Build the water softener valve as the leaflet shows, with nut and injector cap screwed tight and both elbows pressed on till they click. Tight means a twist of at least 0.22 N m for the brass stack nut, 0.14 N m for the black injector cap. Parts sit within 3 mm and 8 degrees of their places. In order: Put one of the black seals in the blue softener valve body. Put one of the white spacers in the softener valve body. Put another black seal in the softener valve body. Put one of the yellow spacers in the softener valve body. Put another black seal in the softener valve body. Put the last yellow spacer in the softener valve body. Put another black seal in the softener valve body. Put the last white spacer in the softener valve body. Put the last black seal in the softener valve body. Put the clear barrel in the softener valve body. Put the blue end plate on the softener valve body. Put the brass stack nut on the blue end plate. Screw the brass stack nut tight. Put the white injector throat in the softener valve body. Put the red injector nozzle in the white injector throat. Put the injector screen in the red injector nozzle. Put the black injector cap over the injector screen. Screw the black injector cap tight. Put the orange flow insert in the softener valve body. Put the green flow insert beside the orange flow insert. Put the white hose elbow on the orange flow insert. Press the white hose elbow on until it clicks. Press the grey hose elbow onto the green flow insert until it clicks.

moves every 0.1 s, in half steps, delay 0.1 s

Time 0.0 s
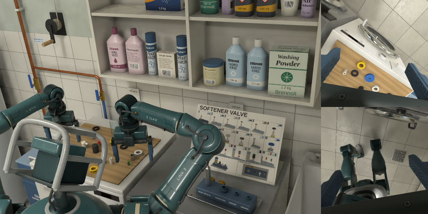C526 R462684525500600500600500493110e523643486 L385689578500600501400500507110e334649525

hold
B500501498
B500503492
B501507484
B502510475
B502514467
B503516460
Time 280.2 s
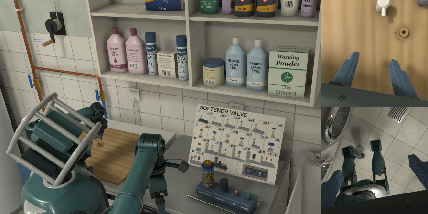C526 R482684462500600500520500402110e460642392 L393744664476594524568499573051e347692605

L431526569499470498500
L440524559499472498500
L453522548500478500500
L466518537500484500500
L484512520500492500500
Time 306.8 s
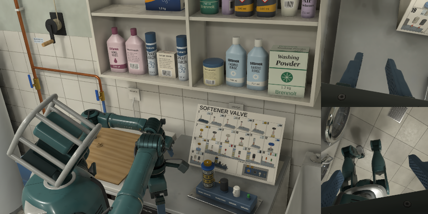C526 R482684462500600500520500402110e460643393 L488741620524590535584499445039e403692624

L481514553
L491510529
L497504510
hold
hold
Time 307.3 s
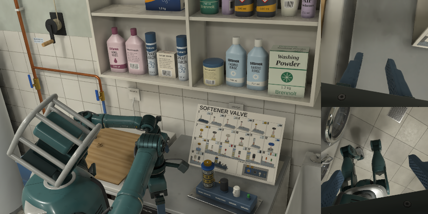C526 R482684462500600500520500402110e460643393 L483744632524590536584499445039e396694625

B498502500
B493506500
B485513500
B477520500
B469526500
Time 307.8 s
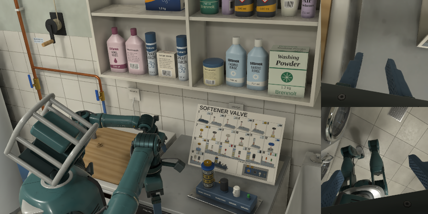C526 R478685465500600500520500402110e457643394 L479744634524590536584500445039e393694626

B464530500
B460534499
B459535499
B459536500
B460534500
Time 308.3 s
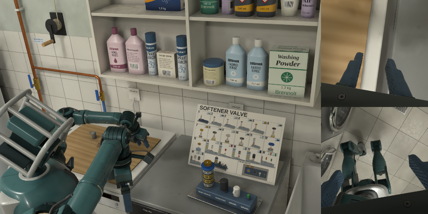C526 R455684477500600500520500402110e436643406 L457744647524590536584499445039e372694638

B463531500
B468527500
B475522500
B482515499
B491508500
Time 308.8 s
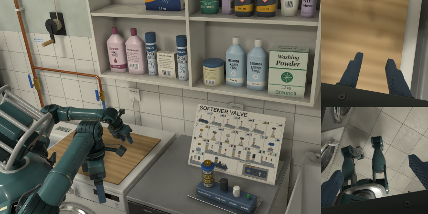C526 R435684488500600500520500402110e415643418 L437744658524590536584499445039e351694650

hold
hold
hold
hold
hold
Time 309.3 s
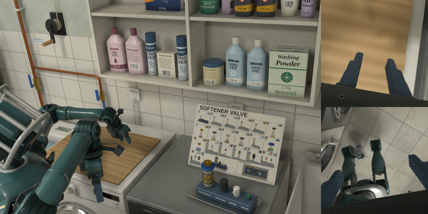C526 R434684489500600500520500402110e412643419 L436744658524590536584499445039e348694651

hold
hold
L480496509500514500512
L459492521500530500500
L448492533500538500500
L452496538500540500500
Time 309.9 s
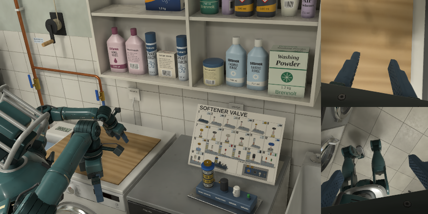C526 R434684489500600500520500402110e412643419 L430743661528590532576500435051e342695651

L455498541500540500500
L456500543500540500500
L456500543500540500500
L456500543500540500500
L456500545500540500500
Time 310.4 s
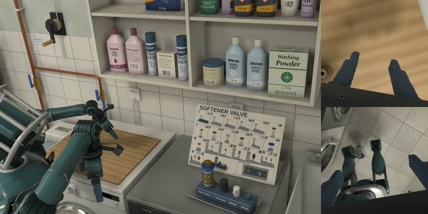C526 R434684489500600500520500402110e412643419 L418742672538590521548500412051e325698647

L455500546500540500500e470512487
L455500546500540500500e480514490
L455502546500540500500
L455502546502542499500
L456502545502542499500
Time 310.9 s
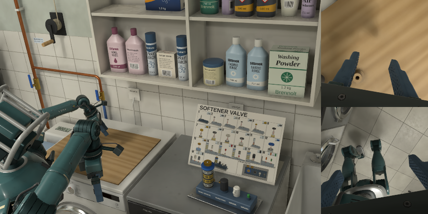C526 R434684489500600500520500402110e412643419 L407743684543590506514500401051e318700644

L455502548501540502500
L455502548501540502500
L455504546500540500500
L455504546502540499500
L455506546502540499500
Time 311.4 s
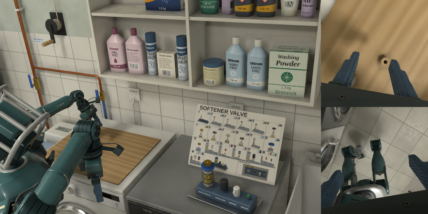C526 R434684489500600500520500402110e412643419 L395743696542590490478500402051e320700645

L455508548501540502500
L458512544501536502500
L466514535501530502500
L478510521502520499500
hold
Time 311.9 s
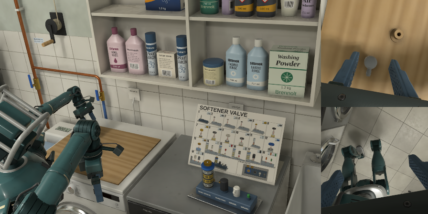C526 R434684489500600500520500402110e412643419 L384746706537590478449500414051e332697649

L499500503
hold
hold
hold
hold
L502520499
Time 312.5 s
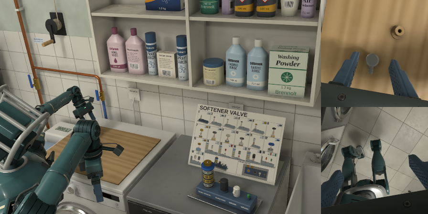C526 R434684489500600500520500402110e412643419 L384746707537590478447501415051e334697650

L502540499
L502552499
L502550499
L500542500
L500532500501498502500
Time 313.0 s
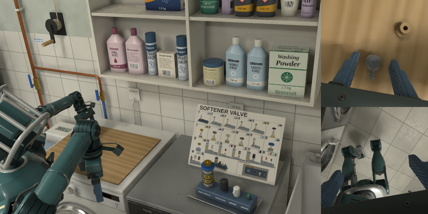C526 R434684489500600500520500402110e412643419 L385755706537590478447501415051e335697650

L500518500
hold
hold
L500500500500500500467
hold
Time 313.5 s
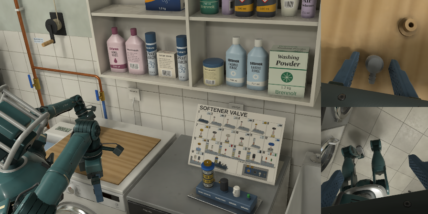C526 R434684489500600500520500402110e412643419 L385760706537591479448501414051e335697650

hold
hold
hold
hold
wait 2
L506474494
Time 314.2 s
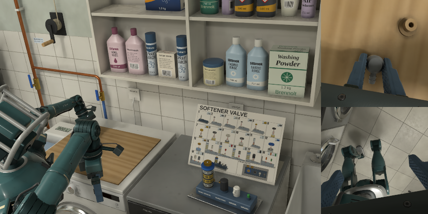C526 R434684489500600500520500402110e412643419 L385760706536591479448501414026e336697650

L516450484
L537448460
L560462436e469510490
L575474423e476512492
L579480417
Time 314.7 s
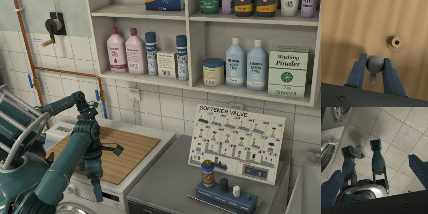C526 R434684489500600500520500402110e412643419 L392751699536591479448501414027e329698648

L579488417
L577492418
L575494423
L567498430
L554504443
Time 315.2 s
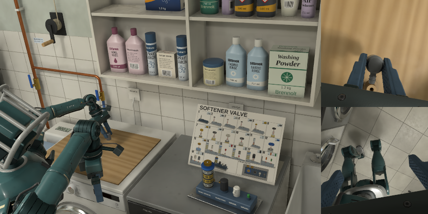C526 R434684489500600500520500402110e412643419 L412747678536591479448501414026e329698648

L539508459
L520508478
L507504491
hold
hold
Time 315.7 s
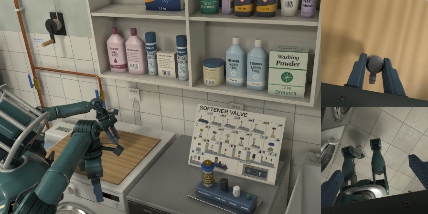C526 R434684489500600500520500402110e412643419 L421748669536591479448501414026e332697649

B501499500
B504497500
B509492500
B516486500
B524480500
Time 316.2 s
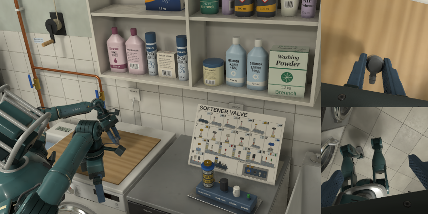C526 R437684488500600500520500402110e414643418 L423748667537591479448501414026e334697648

B530475500
B535471500
B539467500
B542465500
B543463500
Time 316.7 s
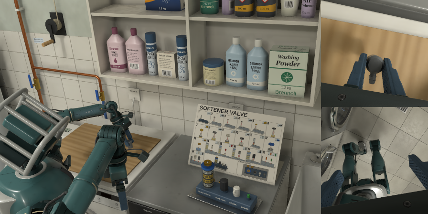C526 R457684477500600500520500402110e432643408 L443748657537591479448501414026e352697638

B544463500
B545463500
B543464500
B540466500
B536469500
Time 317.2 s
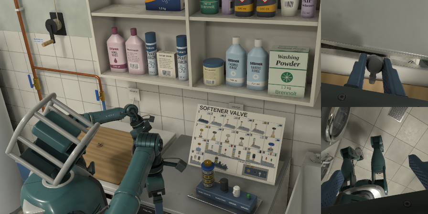C526 R483684462500600500520500402110e458643394 L469748642536591479448501414026e378697624

L498500501499500498500 B532473500
B526478500
B520484500
B513489500
B507495500
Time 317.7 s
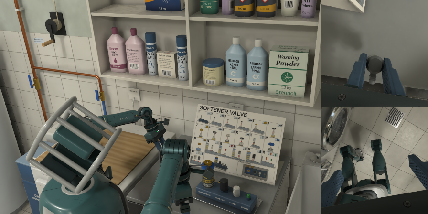C526 R499684453500600500520500402110e476643384 L486748633537590479448501414026e396697614

hold
hold
hold
hold
hold
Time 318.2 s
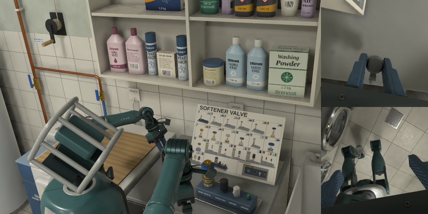C526 R500684453500600500520500402110e478643383 L486748633537590478448501414026e398697613

hold
L500470500
L501436497
L509412490500496500500
L522410478500490500500
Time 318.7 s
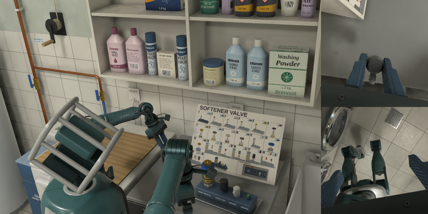C526 R500684453500600500520500402110e478643383 L486740633537590479449501414026e398697613

L542418458500480500500
L560430441500470500500
L571442431500466500500
L573454425500464500500
L577462422498462501500
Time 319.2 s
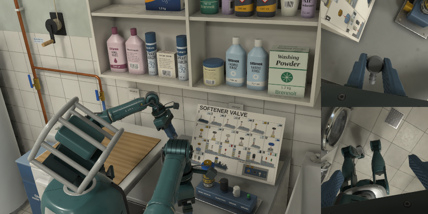C526 R500684453500600500520500402110e478643383 L500721619541590488469501405026e405694615

L578468422498462501500
L578474422500460500500e578470498
L578480420500460500500e582464492
L576484420499460498500
L578488420499460498500
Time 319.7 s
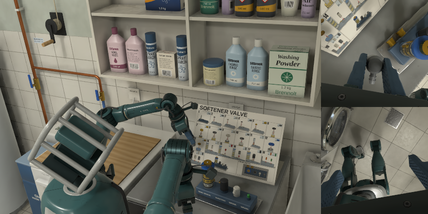C526 R500685453500600500520500402110e478643383 L520714599542591502503500400026e424687615

L578492420500460500500
L577496418500460500500
L577500418500460500500
L578506420500460500500
L578512420499460498500
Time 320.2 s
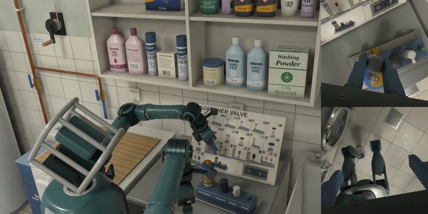C526 R500684453500600500520500402110e478643383 L540713578539591516538500408026e451679605

L576518420499460498500
L574528421500462500500
L570536422500464500500
L566552428499466498500
L558564437499468498500
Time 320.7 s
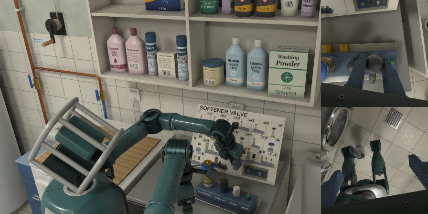C526 R500684453500600500520500402110e478643383 L560720557531591528567500426026e477677583

L545576452500476500500
L530578466500484500500
L516570484
L507554495
L500530500499500498500
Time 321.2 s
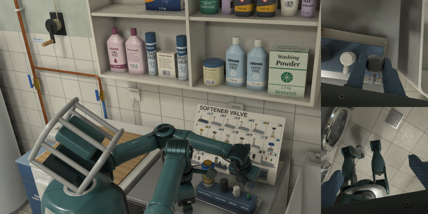C526 R500684453500600500520500402110e478643383 L568738547526591532578500438026e488686566

L500512500
hold
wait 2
L499502498
L500506494503500501500
L500510494
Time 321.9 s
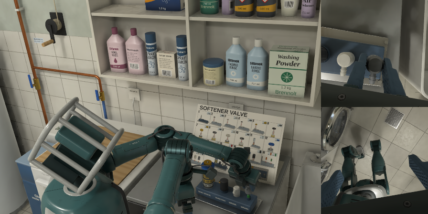C526 R500684453500600500520500402110e478643383 L568741547527591532578499438026e488688567

L499510498
L499510503
L501510502e498496501
L500510500
L502508499
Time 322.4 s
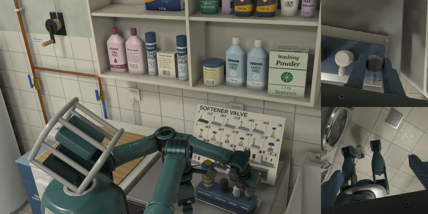C526 R500684453500600500520500402110e478643383 L568744547526591533578500438026e489689566

L500510500
L500510500
L500510500
L500510500
L500510500
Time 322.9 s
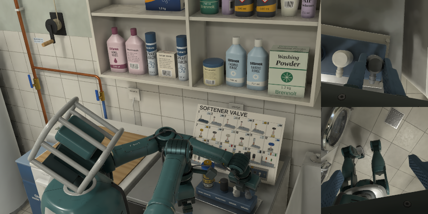C526 R500684453500600500520500402110e478643383 L568746547526591533578500438026e489690566

L500510500
hold
hold
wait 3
L500504500
L500510500
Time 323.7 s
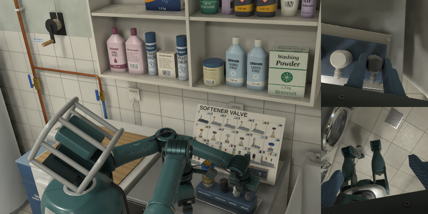C526 R500684453500600500520500402110e478643383 L569748547526591533578500438026e489691566

L500514500
L500516500
L500520500
L498524501498500501500
L498530501
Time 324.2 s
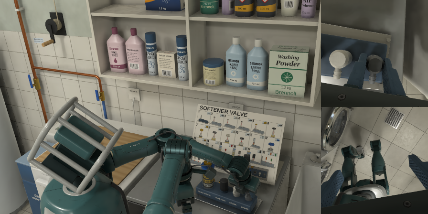C526 R500684453500600500520500402110e478643383 L569748547527590533579500438026e489691565

L500534500
hold
hold
hold
L498530501
L498526501
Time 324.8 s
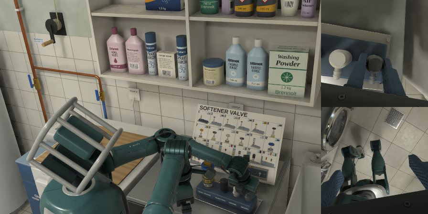C526 R499684453500600500520500402110e478643383 L569749547528590533579499438026e489691566

L500522500
L500518500
L500514500
L500510500
L498506501
L498502501
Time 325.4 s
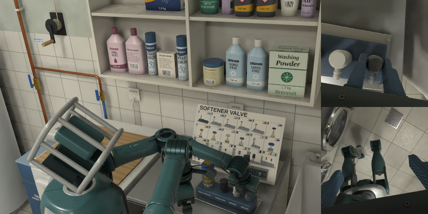C526 R500684453500600500520500402110e478643383 L569749547527590533579499438026e489691566

L500498500
L500496500
hold
hold
L500496500500500500513
L500498500
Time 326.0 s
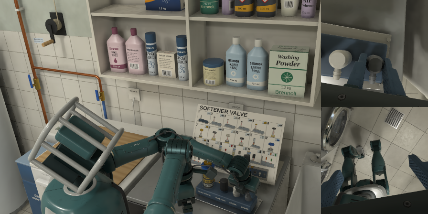C526 R500684453500600500520500402110e478643383 L569749547527591533579499438026e489691566

hold
L497506499
hold
hold
hold
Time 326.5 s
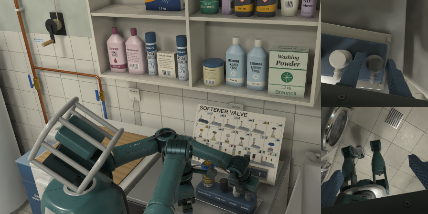C526 R500684453500600500520500402110e478643383 L568749547527591533579499438039e489691566

L488480485
L476456473500500500540
L462434469500500500540
L452426477501500502540
L444420490501500502536
